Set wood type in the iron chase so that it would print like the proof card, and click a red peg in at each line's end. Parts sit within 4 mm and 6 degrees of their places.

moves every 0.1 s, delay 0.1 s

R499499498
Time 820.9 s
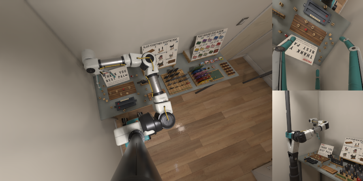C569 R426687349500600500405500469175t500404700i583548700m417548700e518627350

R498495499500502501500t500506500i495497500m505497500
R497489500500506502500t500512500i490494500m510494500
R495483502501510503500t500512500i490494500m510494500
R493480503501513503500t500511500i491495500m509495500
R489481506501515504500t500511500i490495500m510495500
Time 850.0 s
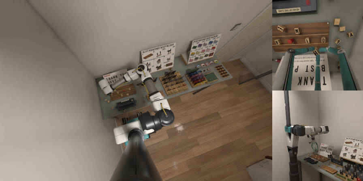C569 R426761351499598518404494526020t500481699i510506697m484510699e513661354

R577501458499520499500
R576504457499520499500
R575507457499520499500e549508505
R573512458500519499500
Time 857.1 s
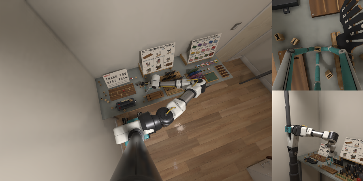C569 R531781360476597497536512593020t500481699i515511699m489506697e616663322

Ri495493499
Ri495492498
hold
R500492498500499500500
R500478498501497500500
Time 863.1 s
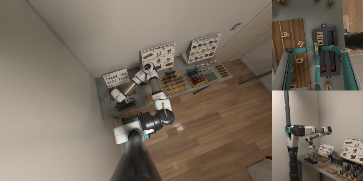C569 R468772325521598507470513406035t500475699i522513699m483510698e527662357

R424491530506532511500
R421495530506533512500
R420497530505534512500
R420498530505534512500
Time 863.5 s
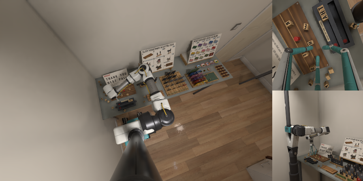C569 R442768335512599508435513425040t500474699i523513700m478513699e517663355

R420499531504534513500e461514483
R421500530503533513500
R422502531502533513500
R425505529501532512500
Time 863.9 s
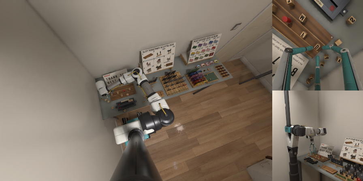C569 R416768345502600508411505455040t500474699i523513700m478513699e504668349

R437511524501527511500
R453514518501520508500
R472512510501512506500
hold
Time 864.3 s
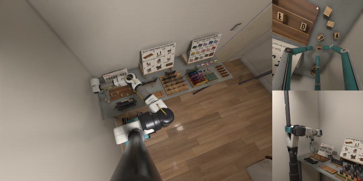C569 R396772353494599509402496483040t500474699i523513700m478513699e490674340

R496502501501502502500
hold
hold
hold
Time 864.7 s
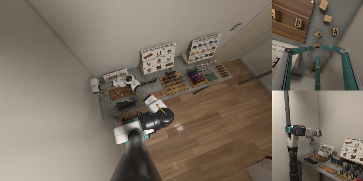C569 R394773354492599510401494486040t500474699i523513700m478513699e488676338

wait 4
R501505499
R500511499
R500516500
R499516500t500502500i497498500m502499500
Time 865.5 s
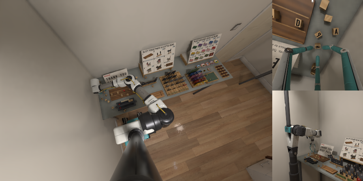C569 R394774354492599510401494486040t500474699i523513700m478513699e488677338

R500513500t500508500i492496500m507496500
R500509500t500511500i490494500m510494500e495502496
Rt500503499i495497498m504498499e496501497
R499501499t500504498i493495497m506497498
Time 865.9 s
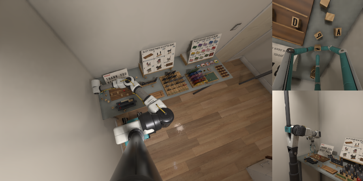C569 R394779355492599510401494486027t500480699i517510700m483510699e487680336

hold
Rt500508499i494494499m505497499
R500499499
hold
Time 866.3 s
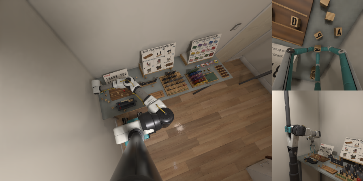C569 R394780355492599510401494486021t500481699i514510699m489507697e487680336

Rt500505499i494492498m501499500
hold
R501492499
R501480499
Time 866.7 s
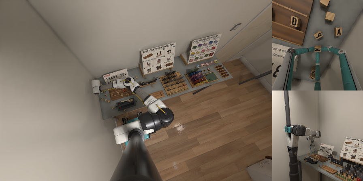C569 R394780355492599510401494486019t500482699i515511700m491505697e487680336

R506466496500497500500
R515456491500493499500i495491497e520472522
R532456485500486499500
R548461479499478499500
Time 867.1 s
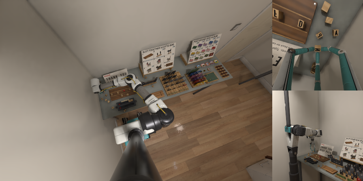C569 R397770354492599510402494482019t500482699i515511700m491505697e490675340

R562471474499472498500
R571481470499468498500e566479532
R574489468499467498500
R575495466498466498500
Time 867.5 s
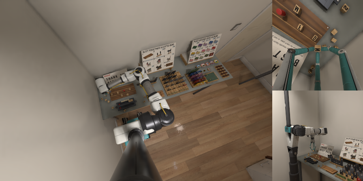C569 R415761346491599507412495453019t500482699i515510700m491505697e508666351

R575498466498466499500
R575500466499465499500
R575502466499465500500e563491508
R574504466499466500500i496491498
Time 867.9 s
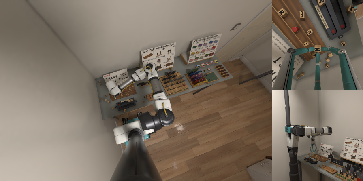C569 R439760335489599503435495424019t500482699i515510700m491505697e529663357

R572509467499467500500
R568516469499469500500
R556522474500474500500
R538527481500482500500
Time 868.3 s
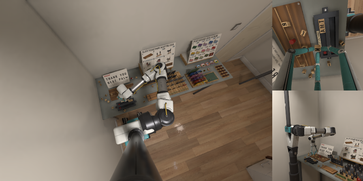C569 R462764325488599498467494406019t500482699i516510700m491505697e548662358

R521525488500489500500
R509517493
hold
hold
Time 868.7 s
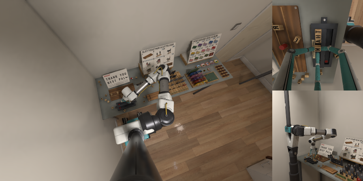C569 R469771321488599497480494402019t500482699i516510700m491505697e555666357

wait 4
R498499500
hold
hold
hold
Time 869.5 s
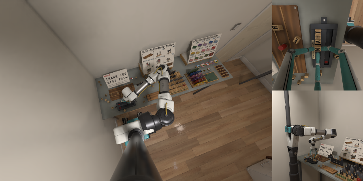C569 R469772321488599497480494402019t500482699i516510700m491505697e555666357

hold
R499503498
R499508497
R499510497
R499510498
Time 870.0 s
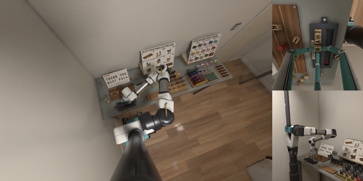C569 R469773321488599497480494402019t500482699i516510700m491505697e555667357

R500509499
R500509499
R501508499
R502507499
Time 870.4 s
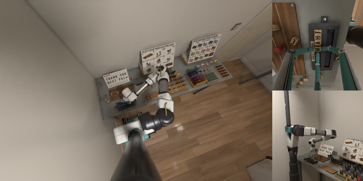C569 R469776321488599497480494402019t500482699i516510700m491505697e555670356

R503505500
R503503500
R503501500
hold
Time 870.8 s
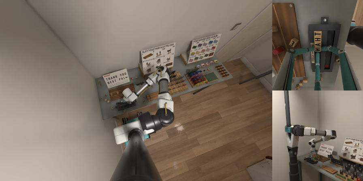C569 R470778321488599497480494402019t500482699i516510700m491505697e556671356

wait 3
R499499499t500503499i497496499
R498499499t500501500i500500501
R498498499t500499500i501500500m499501500
R498497499t500498500i502500500m498501500
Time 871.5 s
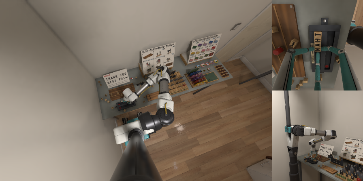C569 R470778321488599497480494402020t500481699i517511700m491505697e556671356

R501489499499500499500t500497500i502501499m497502500
R506480500498502497500t500497500i502501499m497502500
R518474501494506493500t500494500i505503500m491505501e509472502
R532475502490509488500t500496500m490505502
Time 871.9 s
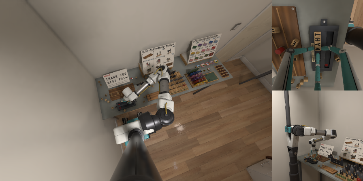C569 R471774322490599496478493403027t500478700i519512700m488507697e557669356

R549481503487512484500t500497500i503501500m491505502
R564487503486513481500
R574493502487513482500
R578497501489511483500e547486487
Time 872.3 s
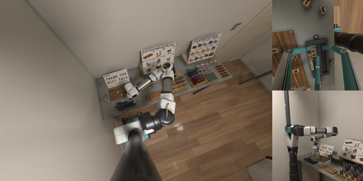C569 R488769322505598483464485408039t500474700i523513700m478513699e563660356

R578501501492508487500e552491482
R574505501494506490500e557500477
R561511500e553511475
R545515499498502496500e541515479
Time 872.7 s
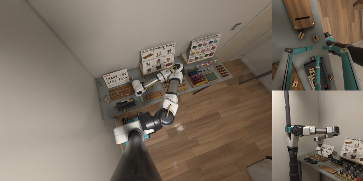C569 R514769322516595473453483413040t500474700i523513700m478513699e580656351

R526512498
R512507499500500498500
hold
hold
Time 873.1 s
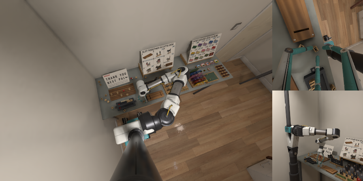C569 R522773322518594471452483414040t500474700i523513700m478513699e589660346

hold
R501505497
R502511496500499500500
R503515495
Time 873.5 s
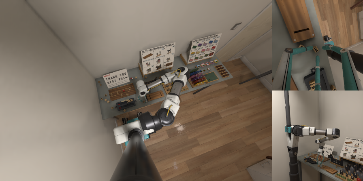C569 R523774322518594471452483414040t500474700i523513700m478513699e589660346

R503515495t500503500i497498500m502499500e504513496
R502512495t500508500i492496500m507496500e506513495
R502509496t500501500i498499500m502499500
Rt500506499i493496498m507496498
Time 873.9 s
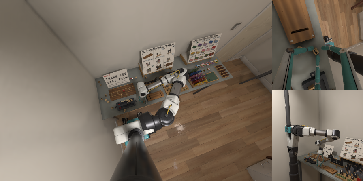C569 R524779321518594471453483413030t500479700i518511700m482511699e589664345

Rt500506498i493495497m508495497
Rm508495498
R499499498
Ri499500500m504494499
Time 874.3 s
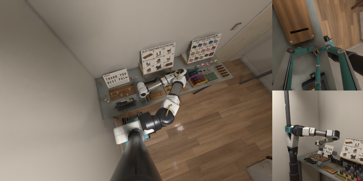C569 R524779321518594471453483413020t500481699i511506697m486511698e590665345

hold
hold
R499487499
R497475501501502500500
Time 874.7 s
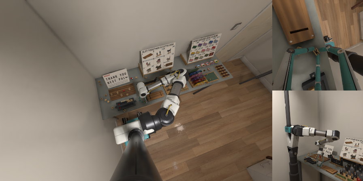C569 R524779320518594471453483413020t500481699i511506697m485510699e590665345

R487466508503511500500
R475465515506521500500
R461471522508534500500m503493498
R451479524509544500500e491494506
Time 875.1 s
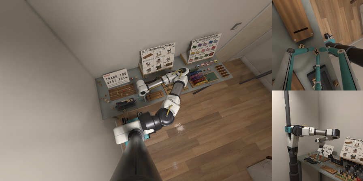C569 R519770324514595473442486420020t500481699i511506697m485510699e591661345

R445487522508551501500e488499507
R443492518507554502500e487503507
R442496510505555504500
R441498502503555505500
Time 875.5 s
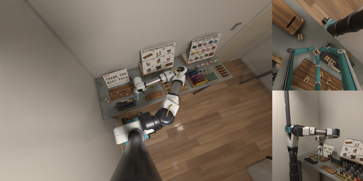C569 R501766331500598478408491462021t500481699i511506697m484510699e587660347

R442500492500555505500
R442500483498555506500
R443503474495554507500
R445506468494552508500
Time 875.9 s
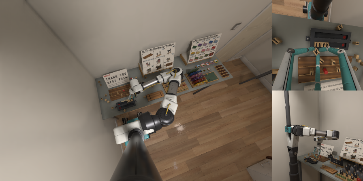C569 R482766330483597484403487521021t500481699i511506697m484510699e581667349

R453510469494544508500e487544494
R463513474494534506500e489539493
R477511483496521504500e495526494
Re500515495
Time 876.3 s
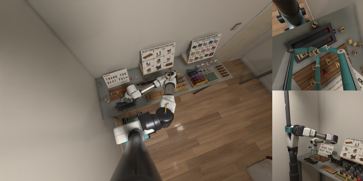C569 R466769321470595489424483563021t500481699i511506697m484510699e576681348

hold
R498500498500501501500
hold
hold
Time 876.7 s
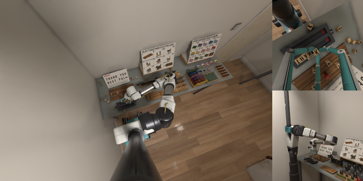C569 R465771320468594490428483568021t500481699i511506697m484510699e575685347

R501504499500503501500
R503508498500505500500
R504511498500505500500
R502510498
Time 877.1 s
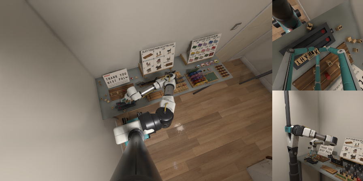C569 R465772320467594490431483570021t500481699i511506697m484510699e576686347

R501510499
R500509499
R501508499
R502507499e503499499
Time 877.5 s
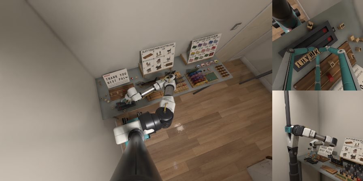C569 R466776320467594491432483571021t500481699i511506697m484510699e576688345

R503505500
R503503501
hold
hold
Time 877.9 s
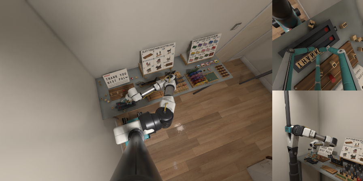C569 R467777320467594491432483571021t500481699i511506697m485510699e577688345

R500499499
hold
hold
R499498499t500502500m502496499
